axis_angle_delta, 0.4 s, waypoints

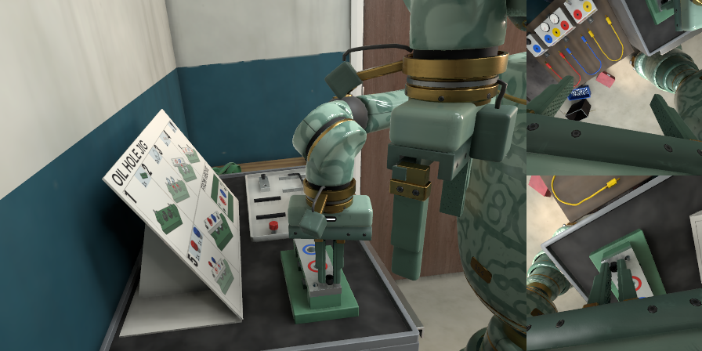R 473 106 1036, 1 0 -100, 97 -24 1, 11. L 418 272 1204, 1 0 -100, -71 -70 0, 110. Base. Camera 577 545 1388, -4 -92 -39, -99 8 -9

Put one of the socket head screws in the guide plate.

right position: -0.1 0.0 -0.2; rotation: -0.77 0.63 0.01 0.5; gripper: 2.6
left position: 0.0 0.0 0.0
base: 0.0 0.0 0.0
